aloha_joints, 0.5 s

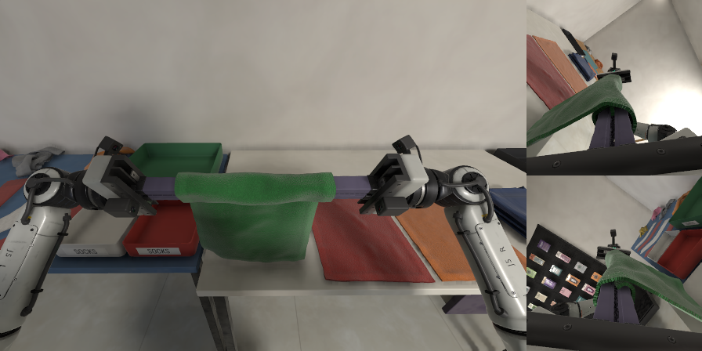R joints 30 28 -8 106 -65 76 -164, 439 -62 1085, 0 100 -1, 42 -1 -91, 3. L joints 28 30 -5 105 -62 78 -165, 436 83 1085, 0 -100 0, -42 0 91, 3. Torso joints 314. Base. Head 0 34. Camera 158 0 1302, 83 0 -56, 0 -100 0
[0.497, 0.524, -0.091, 1.840, -1.082, 1.359, -2.884, 0.02, 0.521, 0.490, -0.134, 1.848, -1.127, 1.329, -2.862, 0.02, 0.314, 0.000, 0.000, 0.000, 0.001, 0.600]

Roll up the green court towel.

[0.500, 0.523, -0.091, 1.837, -1.082, 1.360, -2.891, 0.00, 0.521, 0.491, -0.135, 1.848, -1.126, 1.329, -2.862, 0.00, 0.314, 0.000, 0.000, 0.000, 0.001, 0.602]
